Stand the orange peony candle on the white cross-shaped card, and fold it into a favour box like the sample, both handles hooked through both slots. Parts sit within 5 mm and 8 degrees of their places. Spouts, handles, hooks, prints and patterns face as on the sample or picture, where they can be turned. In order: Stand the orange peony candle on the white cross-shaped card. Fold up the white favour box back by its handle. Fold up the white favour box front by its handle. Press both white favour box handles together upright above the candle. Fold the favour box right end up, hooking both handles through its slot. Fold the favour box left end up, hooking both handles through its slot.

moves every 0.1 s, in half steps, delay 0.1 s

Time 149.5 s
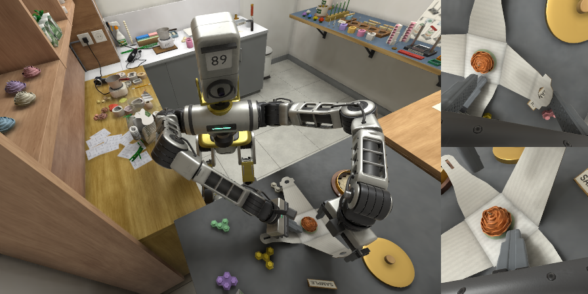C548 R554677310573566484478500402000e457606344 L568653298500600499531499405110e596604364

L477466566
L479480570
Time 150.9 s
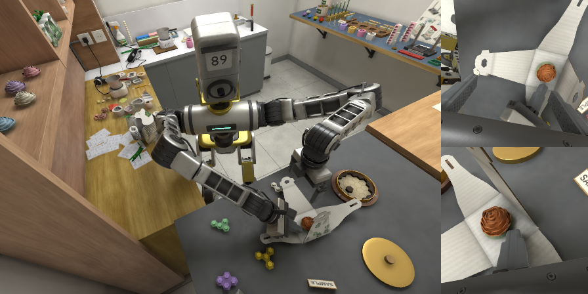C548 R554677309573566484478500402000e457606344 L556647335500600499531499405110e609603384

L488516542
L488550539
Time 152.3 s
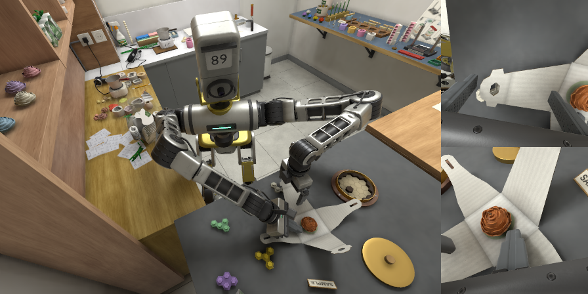C548 R554677310573566483478500402000e457606344 L553672345500600500531500405110e613610385

L506496486
L505488487
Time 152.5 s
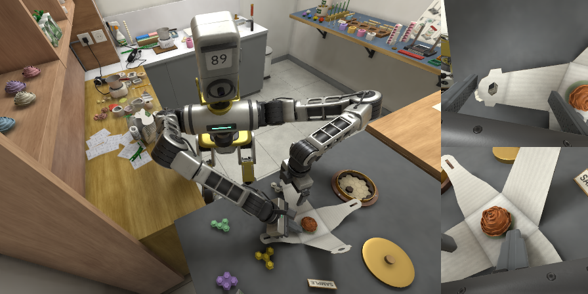C548 R554677310573566483478500402000e457606344 L554672344500600500531500405110e613610385

L503478489
L506462483
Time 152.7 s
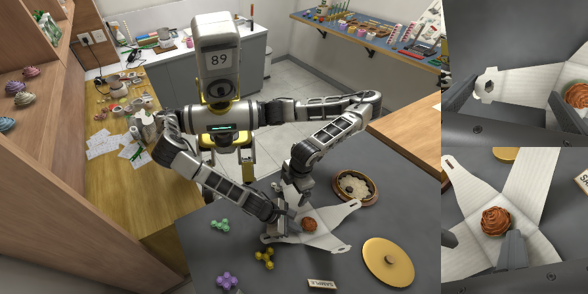C548 R554677310573566483478500402000e457606344 L554670343500600500531500405110e613610385

L509448475
L511440462494500497500
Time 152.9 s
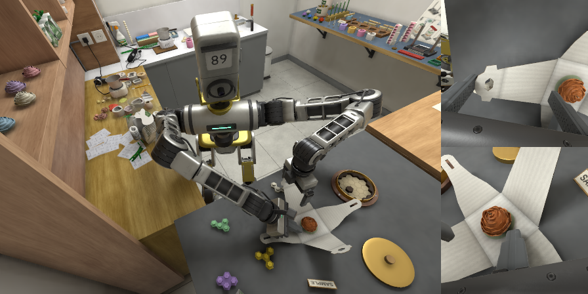C548 R554677310573566483478500402000e457606344 L555665341500600500531500405110e612609385

L515436452487500495500
L517438445485500495500e486472500
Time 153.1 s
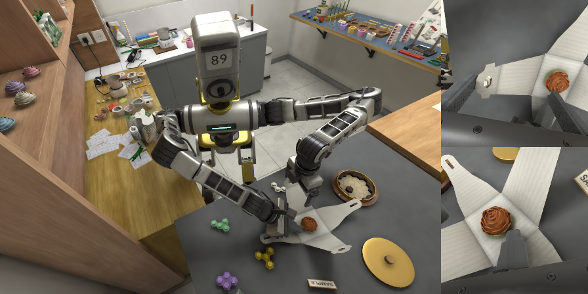C548 R554677310573566483478500402000e457606344 L556660338501600498531498405110e611607384

L518444441485500495500
L520450437483500494500
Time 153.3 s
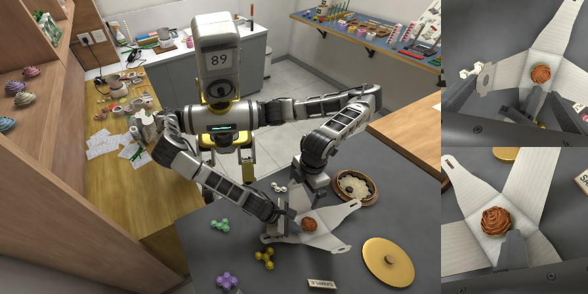C548 R554677310573566483478500402000e457606344 L558651330503600491530491405110e610604384

L523460434483500494500
L524472433485500495500
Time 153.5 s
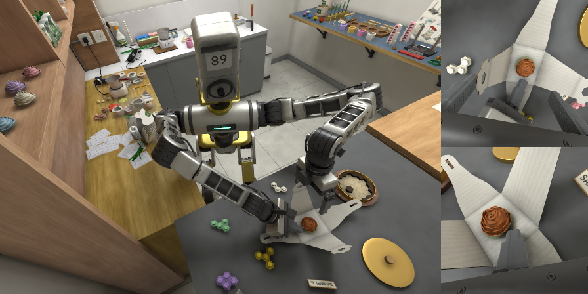C548 R554677310573566483478500402000e457606344 L560646324505599485530484406110e608602383

L521484433485500495500
L520496434485500495500
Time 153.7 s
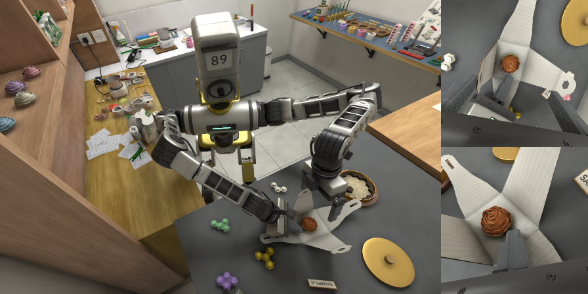C548 R554677310573566483478500402000e457606344 L562643316506598480530479407110e607601382

L521506435487500495500
L523516437492500497500
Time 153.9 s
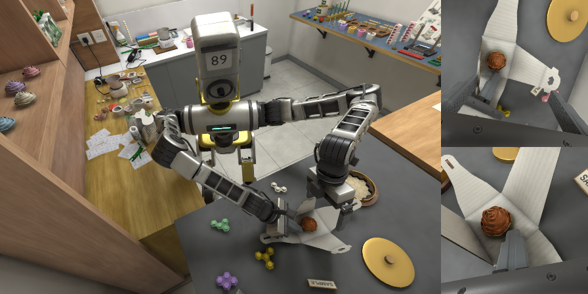C548 R554677310573566483478500402000e457606344 L564643309508596474529473408110e605600379

L521524441e485500476
L515522452
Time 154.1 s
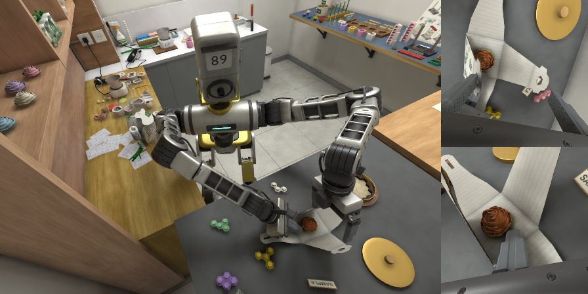C548 R554677310573566483478500402000e457606344 L566644304509596473529471409110e604601377

L509518466501500501500
L506518480513500505500
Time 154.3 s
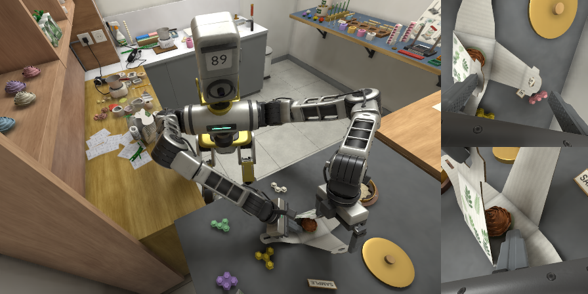C548 R554677309573566483478500402000e457606344 L568647298509596472529471409110e602601374

L503516492524500508500
L502516496528500509500
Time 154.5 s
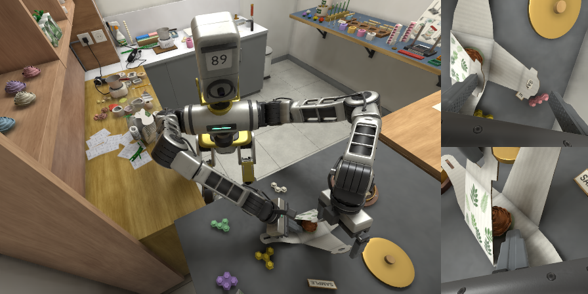C548 R554677310573566483478500402000e457606344 L569649296507598479530478407110e601601372

L501516499530500508500
L501516499531500509500
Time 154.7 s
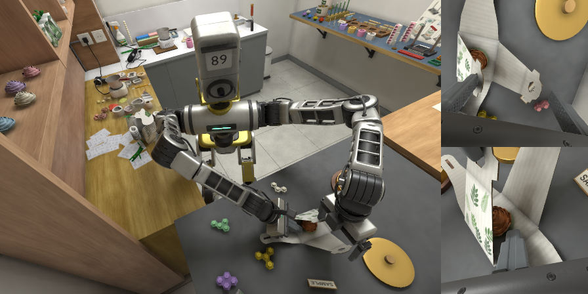C548 R554677310573566483478500402000e457606344 L569650296504599487530486406110e598602368

L499514501528500509500
L497508511517500506500
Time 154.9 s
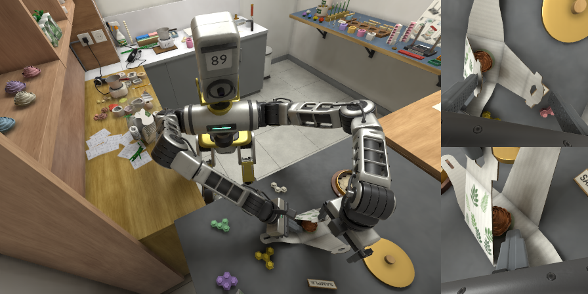C548 R554677310573566483478500402000e457606344 L569652296501600499530499405110e595603364

L492500521
L492488527
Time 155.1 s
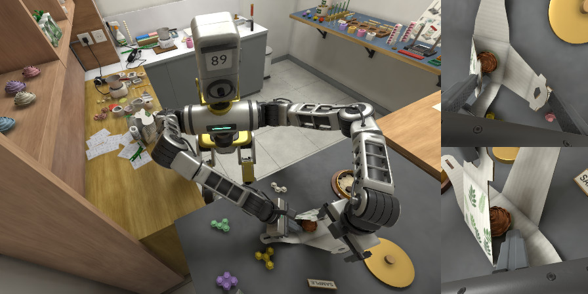C548 R554677309573566483478500402000e457606344 L568653298498600507530507405110e593604362

L491478531496500498500
L486476541494500497500
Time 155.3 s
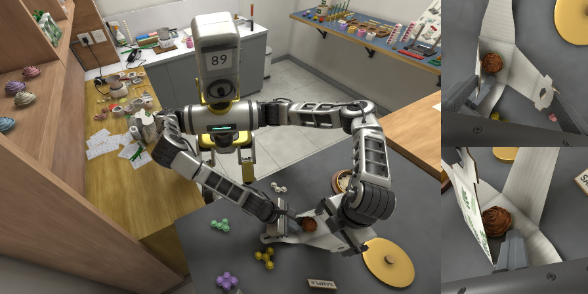C548 R554677310573566483478500402000e457606344 L568652300498600506530506405110e595603363

L485480551493500498500
L483496555494500500500
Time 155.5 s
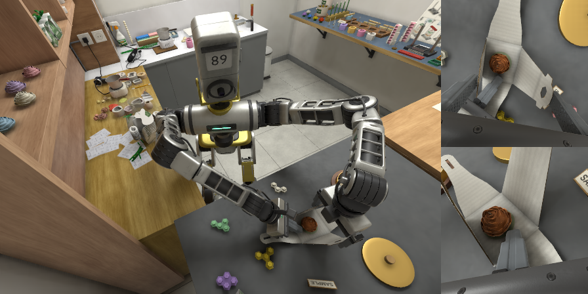C548 R554677310573566484478500402000e457606344 L566648306500600503530503405110e597602367

L483512552496500498490
L491520531
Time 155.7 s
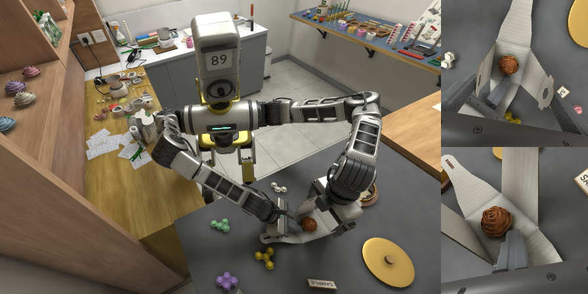C548 R554677310573566484478500402000e457606344 L564649312500600501530501405109e601602372

L497520508500500500490
L501522499500500500490
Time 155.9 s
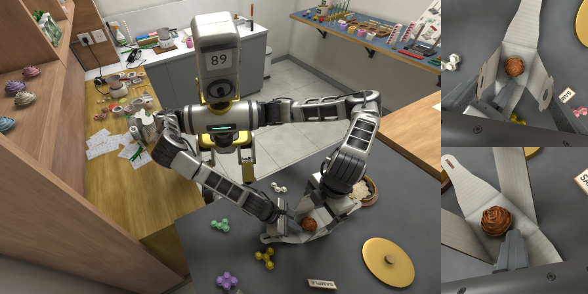C548 R554677310573566484478500402000e457606344 L563650315500600500530500405090e603602374

L501514499500500500460
L501506499500500500490
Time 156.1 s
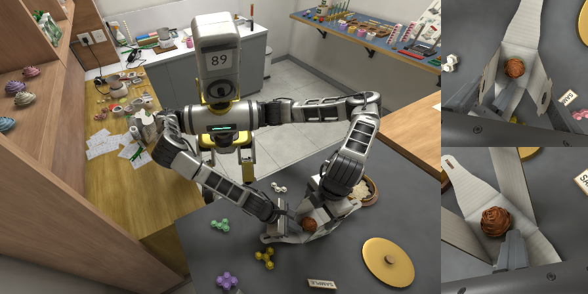C548 R554677309573566484478500402000e457606344 L563652315500600500530500405076e603603374

L501504499500500500490
L501502499500500500490
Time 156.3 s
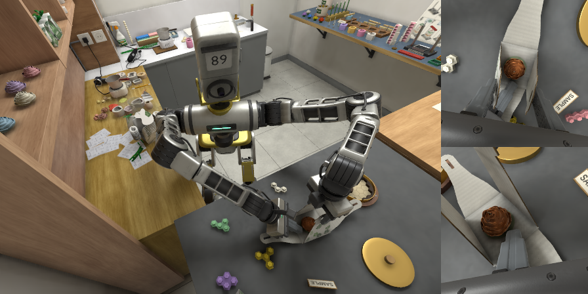C548 R554677310573566483478500402000e457606344 L563653314500600500530500405071e604603374

L499502499500500500490
L499500499500500500490e498492504
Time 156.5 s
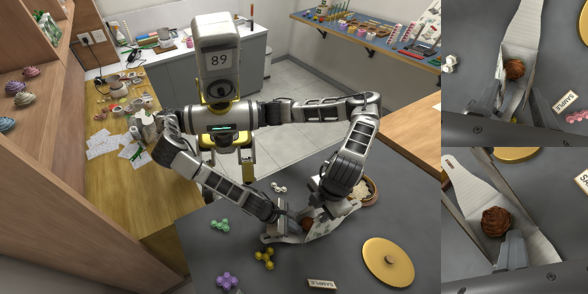C548 R554677310573566483478500402000e457606344 L563653315500600500530500405045e604603374

L500500500500500500490
L501500499500500500490
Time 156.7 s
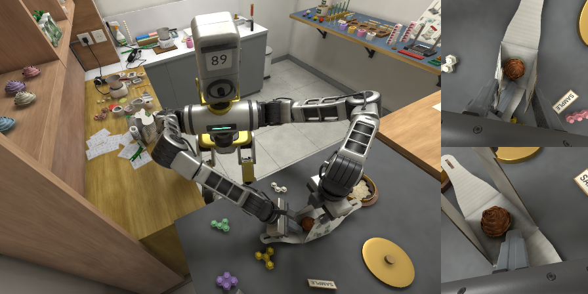C548 R554677309573566484478500402000e457606344 L563653314500600500530500405052e603603374

L501502499501500501490
hold
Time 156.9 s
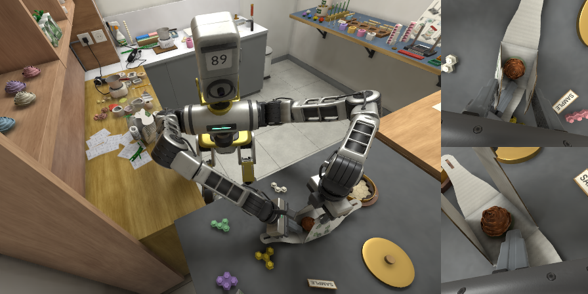C548 R554677310573566483478500402000e457606344 L563653314500600500530500405052e603602374

L500500500500500500490
L500500500500500500490
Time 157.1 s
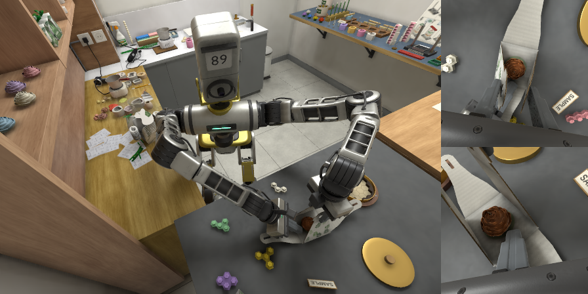C548 R554677310573566483478500402000e457606344 L563653314500600500530500405042e603603374

L500500500500500500490
L501500499500500500490
